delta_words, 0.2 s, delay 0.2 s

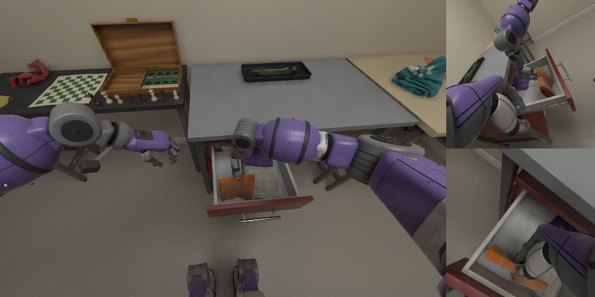R 51 541 249, 5 82 -57, -7 57 82, 0, tips 10 36 125, 22 48 125, 5 53 126, -13 48 122. L -176 398 230, 0 100 0, -91 0 -42, 21, tips 15 -29 124, 21 -65 125, 4 -64 125, -13 -65 122. Base. Head -5 55. Camera 1260, 0 82 57, 100 0 0

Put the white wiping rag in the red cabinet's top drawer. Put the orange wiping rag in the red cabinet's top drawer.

R left 3 down 15 away 26 tipaway 0t509533485i497483492m500490495r500500500 L open 1t500500500m500500500r500500500 B500500500
